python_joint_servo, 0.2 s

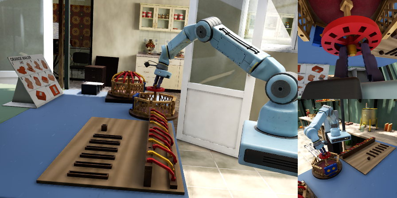R joints 19 55 -21 67 19 78 52, 666 -258 167, 20 29 -94, -82 57 0, 23. Torso joints 573. Base. Camera 188 1093 393, 35 -91 -21, -93 -37 7
arm.servo_j([0.329, 0.958, -0.359, 1.161, 0.338, 1.353, 0.913])
arm.gripper.move(0.023)
torso.move(0.573)
base.move(0.000, 0.000, 0.000)

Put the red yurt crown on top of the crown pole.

arm.servo_j([0.329, 0.954, -0.362, 1.147, 0.327, 1.371, 0.916])
arm.gripper.move(0.029)
